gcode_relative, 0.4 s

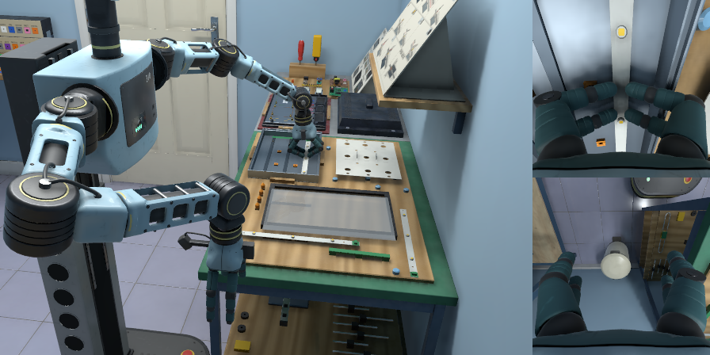R 373 -290 114, 0 0 -100, 0 100 0, 112, tips 19 -66 131, 19 66 131, -19 66 131, -19 -66 131. L 484 565 11, 14 2 -99, 99 0 14, 8, tips 19 12 108, 19 -12 108, -19 -12 108, -19 12 108. Base. Camera 537 -1028 777, -11 87 -47, 99 13 2

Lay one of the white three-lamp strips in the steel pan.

T2 G91 G1 X0.0 Y0.0 Z0.0 A0.0 B0.0 C0.0 S12.6
T2 M100 (thumb) 0.0 7.0 1.9
T2 M100 (index) 0.0 -8.9 3.4
T2 M100 (middle) 0.0 -7.4 1.7
T2 M100 (ring) 0.0 8.6 2.8
